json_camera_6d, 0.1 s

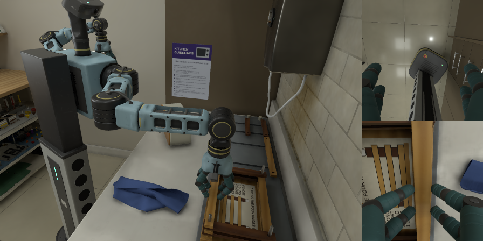R 96 204 699, -2 89 46, -97 -12 19, 22, tips 18 -19 130, 19 19 131, -19 19 130, -19 -19 130. L -442 -321 1387, -2 90 44, 98 10 -15, 112, tips 19 66 131, 19 -66 131, -19 -66 131, -19 66 131. Base. Camera 563, 2 -89 -45
{"right": {"position": [0.096, 0.204, 0.699], "rotation": [-0.222, 0.441, -0.870, -0.975, -0.122, 0.187], "gripper": 0.022, "thumb": [0.018, -0.019, 0.130], "index": [0.019, 0.019, 0.131], "middle": [-0.019, 0.019, 0.130], "ring": [-0.019, -0.019, 0.130]}, "left": {"position": [-0.442, -0.321, 1.387], "rotation": [0.177, -0.432, 0.884, 0.984, 0.100, -0.148], "gripper": 0.112, "thumb": [0.019, 0.066, 0.131], "index": [0.019, -0.066, 0.131], "middle": [-0.019, -0.066, 0.131], "ring": [-0.019, 0.066, 0.131]}, "base": [0.000, 0.000, 0.000]}

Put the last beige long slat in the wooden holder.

{"right": {"position": [0.098, 0.194, 0.704], "rotation": [-0.222, 0.441, -0.870, -0.975, -0.122, 0.187], "gripper": 0.023, "thumb": [0.018, -0.019, 0.130], "index": [0.019, 0.019, 0.131], "middle": [-0.019, 0.020, 0.130], "ring": [-0.019, -0.019, 0.130]}, "left": {"position": [-0.442, -0.321, 1.387], "rotation": [0.177, -0.431, 0.885, 0.984, 0.100, -0.148], "gripper": 0.112, "thumb": [0.019, 0.066, 0.131], "index": [0.019, -0.066, 0.131], "middle": [-0.019, -0.066, 0.131], "ring": [-0.019, 0.066, 0.131]}, "base": [0.000, 0.000, 0.000]}
